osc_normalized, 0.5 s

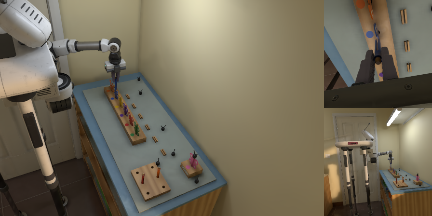R 591 219 181, 0 -1 -100, 100 -3 0, 13. Base. Camera 155 -1020 1117, 40 64 -66, 88 -46 9

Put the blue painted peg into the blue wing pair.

[0.001, 0.000, -0.253, 0.000, 0.000, 0.000, 0.99, 0.000, 0.000, 0.000]
